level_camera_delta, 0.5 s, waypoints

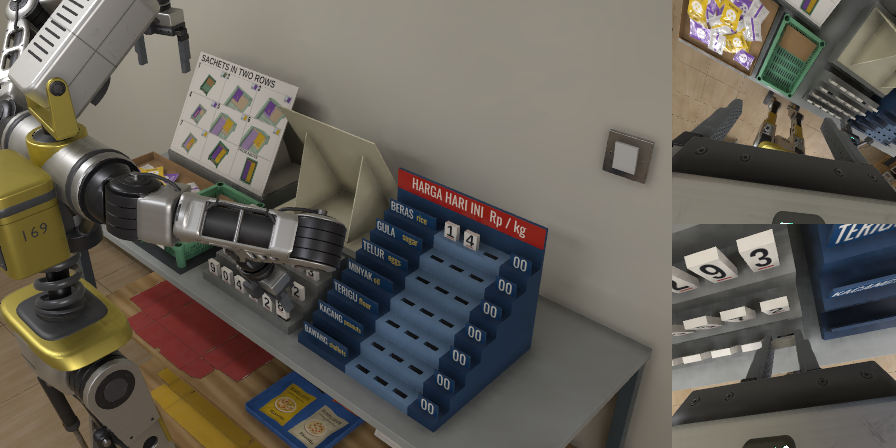R -134 977 1267, 28 91 29, 71 0 -71, 29. L -393 574 1614, 0 100 0, 88 0 -47, 110. Base. Camera 1043, -1 53 85, 100 2 0

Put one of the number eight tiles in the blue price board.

R523429479500501500490 L500499500
